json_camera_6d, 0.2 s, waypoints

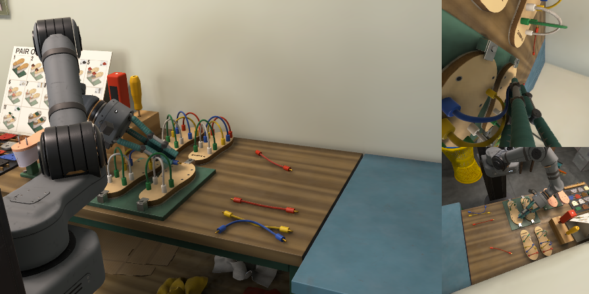R -126 25 1345, 85 53 3, 43 -73 53, 13. Base. Camera 598, -6 -92 -39
{"arm": {"position": [-0.126, 0.025, 1.345], "rotation": [-0.301, 0.441, 0.846, 0.432, -0.727, 0.533], "gripper": 0.013}, "base": [0.000, 0.000, 0.000]}

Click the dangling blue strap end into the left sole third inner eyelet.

{"arm": {"position": [-0.134, 0.001, 1.331], "rotation": [-0.416, 0.285, 0.864, 0.515, -0.709, 0.482], "gripper": 0.000}, "base": [0.000, 0.000, 0.000]}
